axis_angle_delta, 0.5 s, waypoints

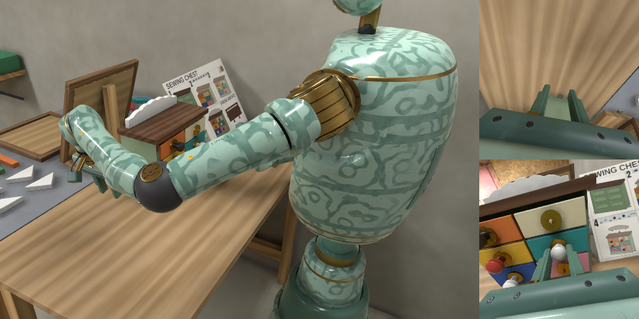R 488 -23 126, 99 9 -11, 9 -100 0, 28. L 520 338 144, 2 -26 -97, 100 8 0, 35. Base. Camera -162 887 716, 43 -76 -49, -86 -51 5

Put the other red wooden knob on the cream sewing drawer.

right position: 0.3 0.0 0.0; rotation: -0.96 -0.06 -0.28 0.1; gripper: 4.5
left position: 0.1 0.0 -0.1
